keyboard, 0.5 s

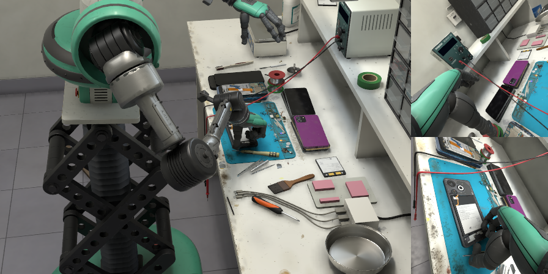R 102 1119 1533, 0 100 -3, 62 3 79, 21, tips 17 22 106, 17 72 108, 6 44 74, -10 40 66, -22 39 59. L 156 914 1782, 27 95 -15, -84 31 46, 96, tips 15 12 123, 21 -106 124, 4 -106 125, -13 -107 122, -28 -104 102. Base. Camera 1888, -1 58 81, 100 1 0

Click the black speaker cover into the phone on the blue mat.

R> a2 s3 i2 e37 l1
